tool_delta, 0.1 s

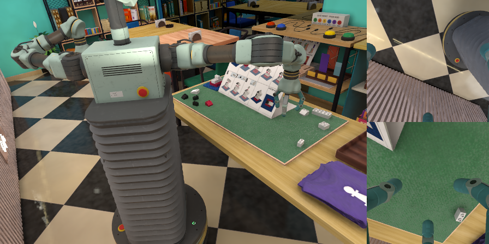R 399 591 998, -1 100 0, 52 0 -85, 78, tips 0 -47 147, 41 23 147, -40 23 147. L -555 449 1328, 0 100 0, 100 0 0, 142, tips 0 82 147, 71 -41 147, -71 -41 147. Base. Camera 702, -5 52 85, 100 10 0

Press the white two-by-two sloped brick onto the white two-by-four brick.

R566524515499500500501t500500500i500500501m500500501 L500500500500500500500 B500500500
